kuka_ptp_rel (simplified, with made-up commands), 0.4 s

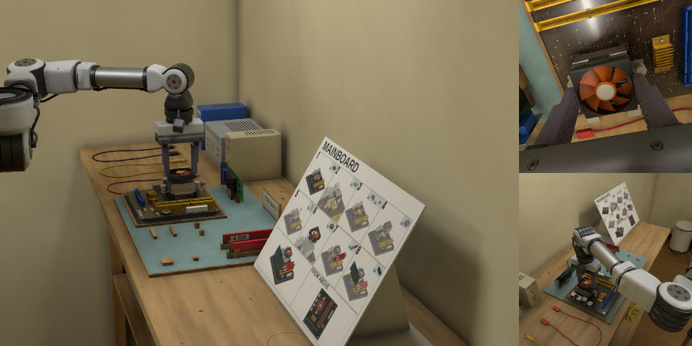R joints -83 99 85 112 80 91 61, 648 206 90, 0 0 -100, -100 0 0, 57. Torso joints 562. Camera 226 -1751 728, 29 91 -31, 95 -30 0

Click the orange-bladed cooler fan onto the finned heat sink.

PTP_REL {A1 0.10, A2 -0.65, A3 1.04, A4 0.11, A5 0.95, A6 -0.67, A7 -0.04}
GRIP(46.7)
